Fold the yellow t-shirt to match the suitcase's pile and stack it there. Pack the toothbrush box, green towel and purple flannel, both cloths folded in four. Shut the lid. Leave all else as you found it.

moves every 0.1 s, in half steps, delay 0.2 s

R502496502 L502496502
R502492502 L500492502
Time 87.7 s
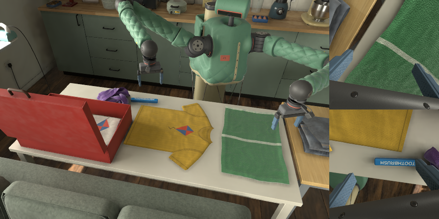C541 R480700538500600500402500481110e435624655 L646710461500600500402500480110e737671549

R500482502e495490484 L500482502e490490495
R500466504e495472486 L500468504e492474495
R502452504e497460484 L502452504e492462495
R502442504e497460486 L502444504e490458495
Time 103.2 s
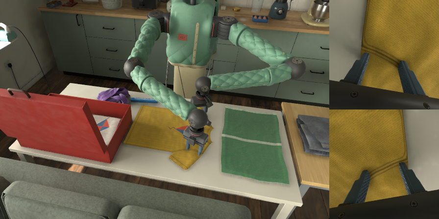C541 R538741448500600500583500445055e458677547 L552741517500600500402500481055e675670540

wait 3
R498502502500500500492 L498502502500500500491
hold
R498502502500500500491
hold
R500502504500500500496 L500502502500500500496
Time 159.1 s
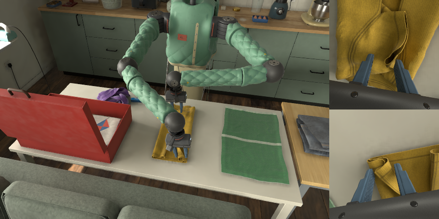C541 R521737437515599497403515520037e449677549 L519734517508600498402509520038e638665524

R463496510503500520496 L458498507502500508500e474510494
R461494510503500518500 L458498507500500508500
R465496510503500514494 L458498509500500508500
R467494510503500514500 L458498509503500510500
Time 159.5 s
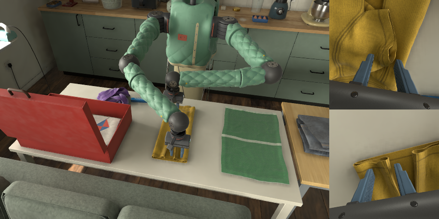C541 R515737438498600500402498520034e451671548 L512734517501600500402501520038e637667523

R467494510503500512500 L462496508502500508500
R469488510 L472488506
R469480510500500500505 L480482505498500500500
R473472510500500496500 L486472507498500496500
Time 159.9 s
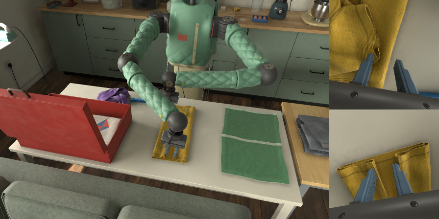C541 R508736440489599502403489520031e450670548 L504734519496600502402495520038e632669523

R479466509498500494508e490496503 L492466506498500494500
R489466509498500492500e496492498 L496466504500500494500
R490470507e502498500 L498470504500500496500e486486497
R496476504500500496500e512508497 L500476504500500496500
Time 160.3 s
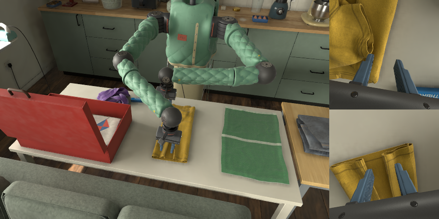C541 R503731441492600501402492520039e444667550 L502728519498600500402498520038e628666522

R498480502e516506497 L500480502
R498492504500500498500e518508495
R498496502
L500496502
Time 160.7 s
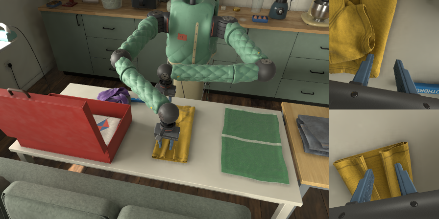C541 R502727442494600501402494520039e441665551 L501724520500600500402500520038e627662521

hold
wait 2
L498496502
hold
hold
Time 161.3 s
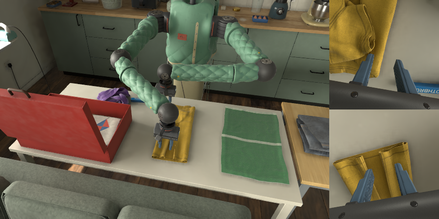C541 R502727442495600501402495520039e440665551 L501724519500600500402500520038e627662521

hold
R496494504500496500500 L512494497500504500500
R492492504500490498500 L526488492498510500500
R486488505500486498500 L541484483498514500500
R480486507500480498500 L553480475500520500500
R478482507500474496500 L564478466500524500500
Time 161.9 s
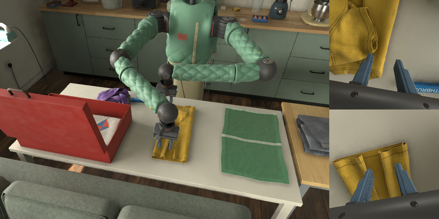C541 R501726442495600501402495517039e439665551 L504723519500600500403500523038e629662522

R474482508500470496500 L572474460500528500500e561492516
R474484508500468496500 L573476453500532500500e557488517
R477486509500468496500 L567478452500534498500
R480492507500466496500 L559486450500534498500
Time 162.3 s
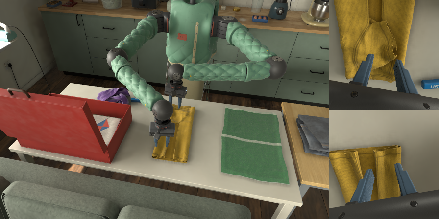C541 R496723443497600500400497499039e434664553 L517719511500600500408500539038e642659525

R482490505500466496500 L551490447500534500500
R488496507500466498500e508504498 L545496445500534500500
R488496507500466500500 L542496441500536500500
R488496505500464500500 L538496436498536498500
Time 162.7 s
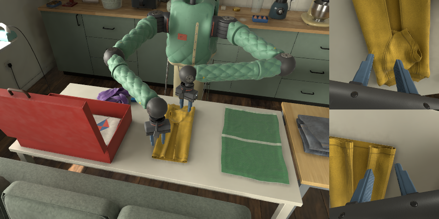C541 R492722444500600500403500475039e430665555 L530716500500600500421500561038e653658529

R488496505500464500500 L534498434498536498500
R490496505500466500500 L528496432500534500500
R492496506500466500500 L524496430500534500500e490506495
R494498506500466500500 L518496431498534500500e477504489
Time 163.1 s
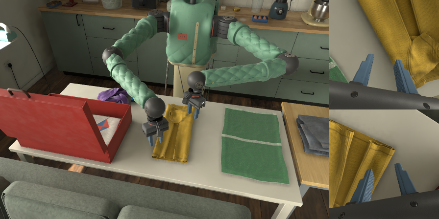C541 R490722444500600500413500451039e428664556 L539716487500600500439500579038e657658530

R494496504500466500500 L510496433498534498500e469502488
R496496504500466500500 L498496436500534498500e459508483
R498498504500464500500 L488498435500536500500e449510479
R502500504500466500500 L476502433498536500500e439510478
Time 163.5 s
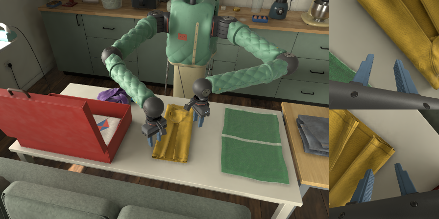C541 R489722445500600500428500430039e427664556 L543716472500600500461500592038e656657530

R504502504500466500500 L466508432498536500500e424512475
R508506503500466500500 L454514435498534500500
R508510503500464500500e525512490 L448520435498534500500
R510514503500466500500e527510488 L446526441498534500500
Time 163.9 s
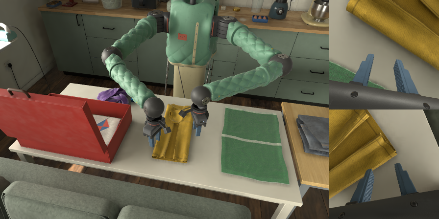C541 R490722445500600500448500415039e427664556 L539718457500600500486500599038e646658526

R510516503500468500500 L449530449498534500500
R510524501500474500500 L456538465498526500500
R508530502498482498500 L464542476498516500500
R506532502498490498500 L475540490498508500500e445526493
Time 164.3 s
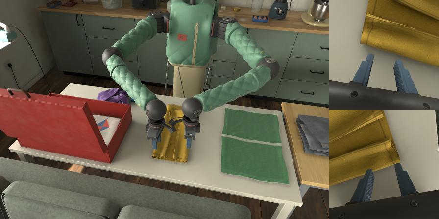C541 R492726445500600501471500404039e429665556 L529724444500600500511500599038e630661522

R504524502500496500500 L486528495498504500500
R504510504 L492512500
R502502504
L500496502500500500500
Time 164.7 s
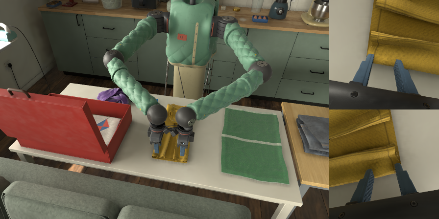C541 R493733445500600500480500402039e430668555 L523732440500600500520500598038e622665521

hold
hold
R500498502 L498500502
R500510502 L498512502
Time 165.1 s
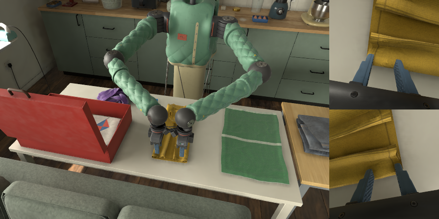C541 R493733445500600500480500402039e430669555 L523733440500600500520500598038e621665520

R500524502 L500524504
R500530502 L500528504
R500524502 L500524502
R498516504 L500516502
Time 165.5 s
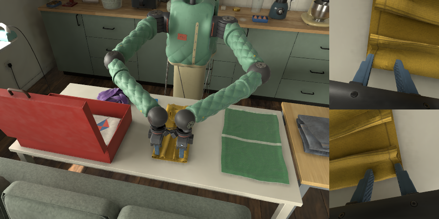C541 R494736445500600500480500402039e430670555 L523736440500600500520500598038e621667521

R498508504 L500506502
R498504502 L500502502
L500504502
R500504502 L500506502
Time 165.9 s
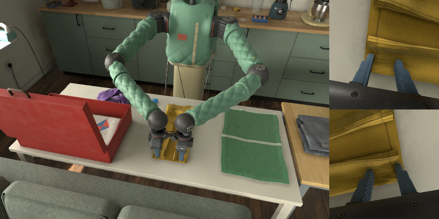C541 R494740445500600500480500402039e431673555 L523740440500600500520500598038e621669521

L500506502
hold
hold
hold
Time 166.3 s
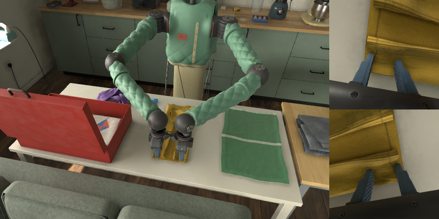C541 R494740445500600500480500402039e431673555 L523741440500600499520501598038e621670521

L500506502
hold
L500504502
hold
R498504504500500500494 L500504504500500500495
R498504506
R500504508500500500490 L500504506500500500490
R500502508 L500504508
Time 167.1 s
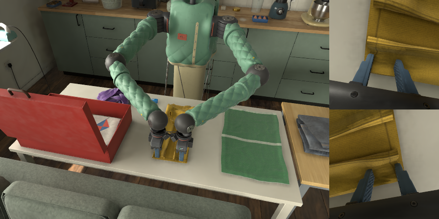C541 R494740445500600500480500402039e431673555 L523741440500600499520501598037e620670521

R500502508500500500494 L503504510500500498497
R501504510 L503504512
R501504510502500500495 L503504510502500500494
R503502510 L501504510
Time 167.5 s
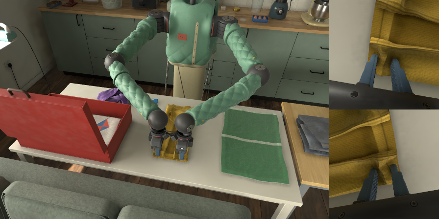C541 R494740445500600500480500402024e430673556 L523741440500600499520501598025e621670521

R503504510500500500494 L501504510502500500495
R501504510 L501506510
R501504510500500500492 L503506510500500500492
R501504512502500500493 L503504514500500500492
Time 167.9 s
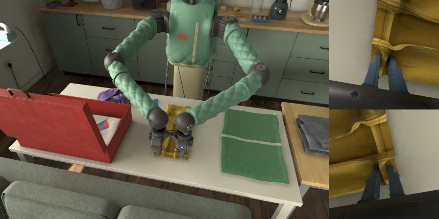C541 R494740447500600500480500402015e429673556 L523741442500600499520501598016e622670521

R501504514 L503506516500500500495
R501504512 L501506512502500498495
hold
hold
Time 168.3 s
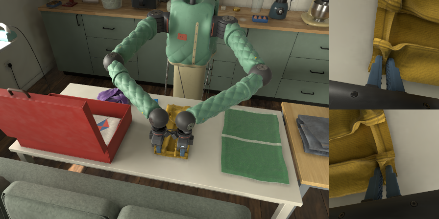C541 R494740448500600500480500402008e428673557 L524740443500600499520501598007e624670521

hold
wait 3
R498496506 L500498506500500500500
R499488510498500500500 L500488506
R501476514 L503476510498502502500
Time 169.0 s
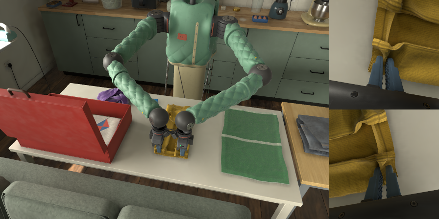C541 R495740449500600500480500402008e428673557 L524740444500600499520501598007e624670521

R503462516496498500500 L503462514496502502500
R503452522494498500500 L505452518494500502500
R504450526492500500500 L501450522492500502500
R504452528492500502500 L503450524492500500500e510480501
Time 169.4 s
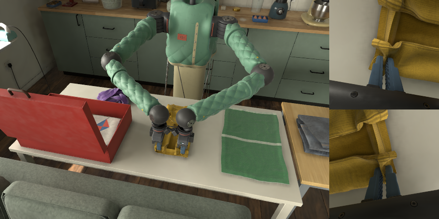C541 R495736451500600498481498402008e425671558 L524737445499600498520502598007e627668522

R504454530492500502500e488482505 L504454528492500500500
R504456532492500500500e484480507 L506454532492500502500
R506458534494500500500e488490507 L506458536492500502500
R506462540494500502500e485494509 L508462540492500500500e516498505
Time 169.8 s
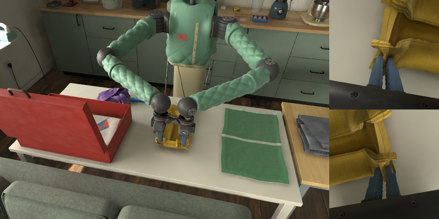C541 R496727456498600492481492402008e418667561 L525727450498600492520508598007e633662522

R506462540492500502500 L507462542492500500500e518498505
R507470542492500500500 L509470544492500502500e520498505
R507468544490500501500 L507464544492500502500e518492505
R507472548490500503500 L509470546492500500500
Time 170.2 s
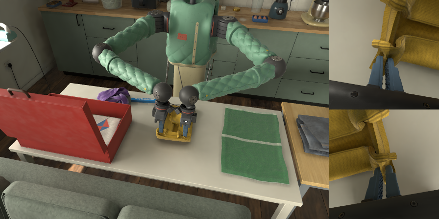C541 R497719463497599486481486403008e412662564 L526719458497599486520514597007e640659524

R507472546492500502500 L507474546492500502500
R509474548492500500500 L509476548492500502500
R509476548492500500500 L509476548492500500500
R509480550492500502500 L509478550492500500500
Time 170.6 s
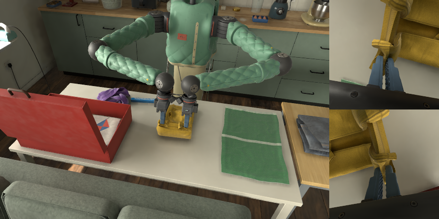C541 R499713473496598480481479404008e406659568 L528713467496598480520520596007e648656527

R509482550492500502500e487494509 L509480550490500503500e523496509
R507486552492500500500 L509486552490500503500e523496509
R509490554492500500500 L511490551492500500500
R509496552492500502500 L509498552494500500500
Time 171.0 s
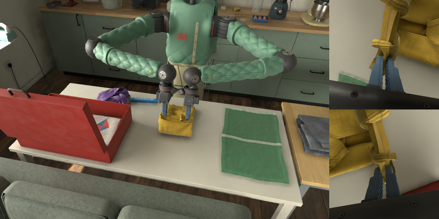C541 R501709482495596473481473406007e402657572 L530709477494596474519527594007e654654529

R509502552494500502500 L509502552492500502500
R509508552494500502500 L509508552492500502500
R509512552494500500500 L509512552494500500500
R509514550494500500500 L509514550494500500500
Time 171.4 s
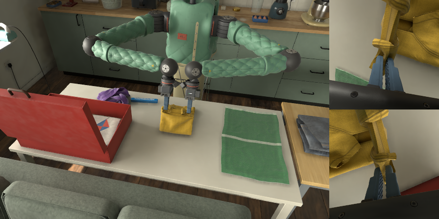C541 R502708493494594468482467407007e398657575 L532709487493594468519533593006e659654531

R509518550494500500500e490510507 L509516550494500500500e514512505
R509520550494500502500 L509520550494500500500
R509520548494500502500 L509520548494500500500
R509522548494500500500 L509522546494500500500
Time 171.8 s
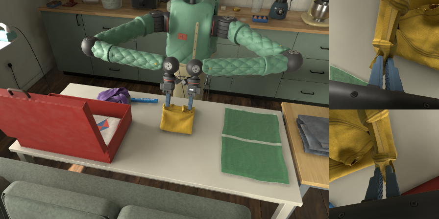C541 R505712503493593463482463409007e395659578 L534712497492593463518537591006e663656533

R507524546494500500500 L509524546494500502500
R507524544 L507526546496500502500
R507528546496500502500 L509528546496500500500
R507532544 L507530542e500516500
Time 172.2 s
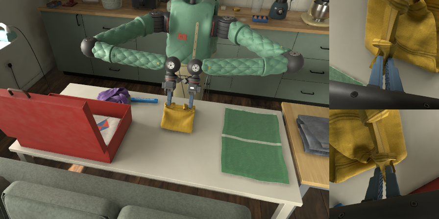C541 R506717513492591459482458411007e393661579 L536717507491591459518542589006e666659534

R507534542498500500500 L506532540496500500500e498514500
R506530536498500500500 L504532536e498520500
R504528530 L506530532498500500500
R503518522498500500500 L503518522
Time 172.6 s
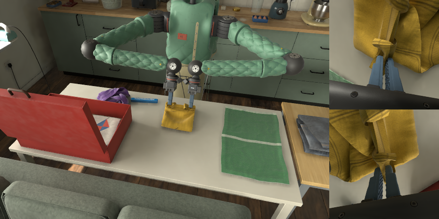C541 R508724522492590457483456412007e392666580 L538724515491590457518544588006e667662535

R501516516 L503514516498500500500
R500506508 L500506508
R500500504
hold
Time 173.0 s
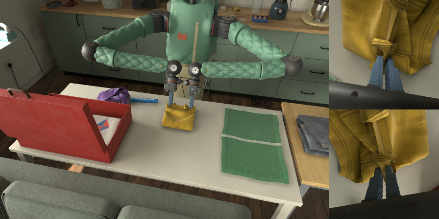C541 R509729526492589456482455412007e392669581 L538729520491589456518545588006e668665535

hold
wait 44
R500498502502500500497 L500496502504500500500
R500498502506500500510 L498496502508500498511
R500496500514500497500 L498496500514500497500
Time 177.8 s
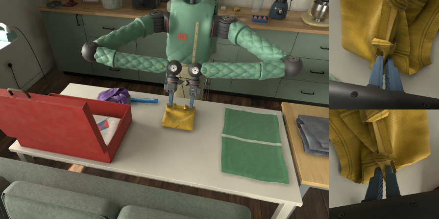C541 R509729526492589456483455412007e392669581 L538730520491589456518545587006e668666536

R500496498518502497525 L498496498518500497527
R500496498522502497500 L498494498522500495500
R500498500524500495516e504496496 L498496500526500494516
R498500500526500494500 L498498500528500494500
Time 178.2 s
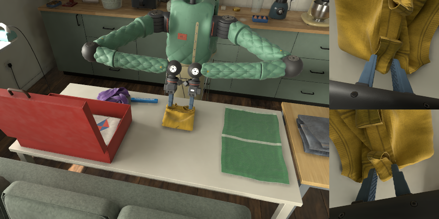C541 R509729526493593464482463409033e393669580 L538729520492593465519536591033e667665535

R498500500528500494511 L500502500526500494510
R500502504526500494500 L500502504526500494500
R501504510524500495500 L503504510524500495500
R503504524520500497500 L503502524518500495500
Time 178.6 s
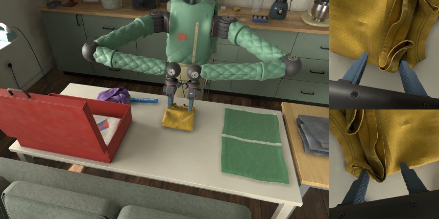C541 R509730526496598482481482404060e393668579 L538730520496598483520518596059e665664534

R506502536512500497500 L506502536512500497500e496502498
R508502540508500498500 L506502540510500499500
R508502540506500498500 L508502538508500500500
R508502538504500500500 L508502540
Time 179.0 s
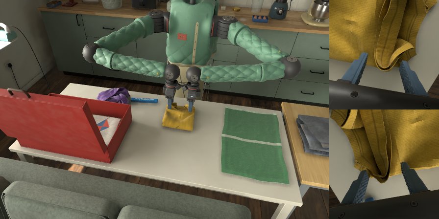C541 R509731530499600496480496402060e394670579 L539731524499600497520503598059e664665534

R506502538 L508502538
R506502536 L506502536
R506500536 L506500538
R506500538 L506498538
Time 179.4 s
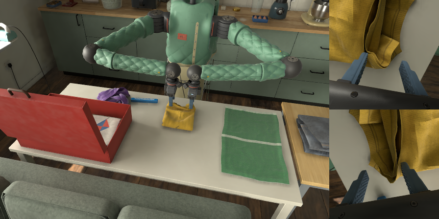C541 R511732537500600499480499402060e393672580 L541732531499600500520500598059e666666535

R506498538e498504502 L506496538
R506494536e500498500 L506494536
R506486530 L504488532
R503476520 L503476518
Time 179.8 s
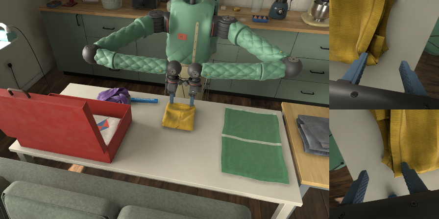C541 R513732545500600499480499402060e393672581 L542732539499600500520500598059e668667535

R501468510 L501466510
R500466504 L500466504
R500470504 L500470502
R500476504 L500476502e498486498
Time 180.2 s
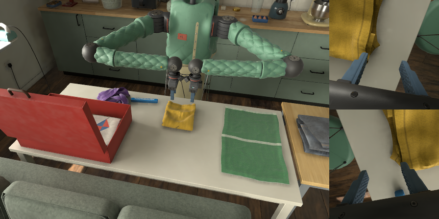C541 R513728549500600499480499402060e392670581 L543728543499600500520500598059e668665536

R500482502 L498482502
hold
R500496502
L500498502
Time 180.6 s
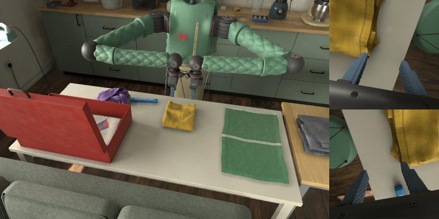C541 R513723549500600499480499402060e392667580 L543723543499600500520500598059e668662536

hold
R500496500 L500496500
R497494490 L497494490
R495492478502500500495 L495492478500500498496
R492492462 L492492462502500498500
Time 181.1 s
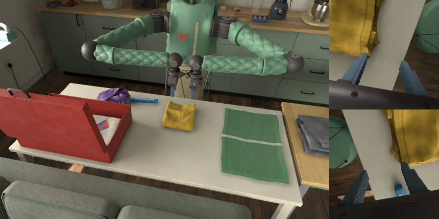C541 R514723549500600499480499402060e392667580 L543723543499600500520500598059e668662536

R491490446504500498495 L489490449502500498491
R488488433504500498500 L486490435504498500500
R485490427504500498495e511494489 L484490429504498500496
R485492423504500500500 L485492423504500498500
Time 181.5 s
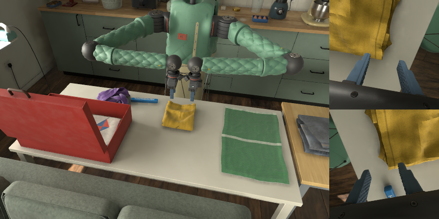C541 R512721539501600502480502402051e393667580 L541721533501600502520498598050e667661535

R485494423504500500497 L485494421502500498497e471500486
R485496421504500498500 L483496421504500500500e465498484
R485498423504500498500 L483498423504500500497
R483502423504500500500 L483502423504500498500
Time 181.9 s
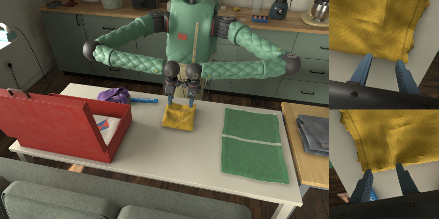C541 R509720522501600505480506402043e396665577 L538721517502600505519494598043e662661533

R485504425504500500494 L483504425504500498497
R485510423506500498500 L483508425504500500500
R488516429506500498500 L486514429506500500500e455514483
R491528444504500500500 L489528445e457518485
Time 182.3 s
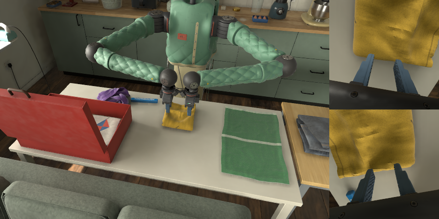C541 R506722505502599510480510402037e400666573 L535722500503600510519490598037e655661529

R492536464502500500500 L492538464502500500500e465522488
R495536480e519522489 L495538480502500500500e475526491
R498528492500500500500e515516491 L497526490
R500512498 L498510498
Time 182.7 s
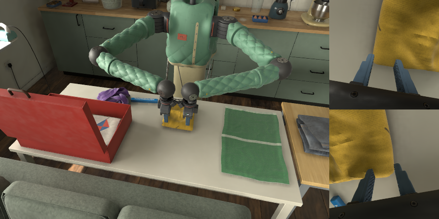C541 R504729494503599514481514403037e406670569 L533729489503599513520486597037e649663527

R500504502
hold
L498498502
hold
hold
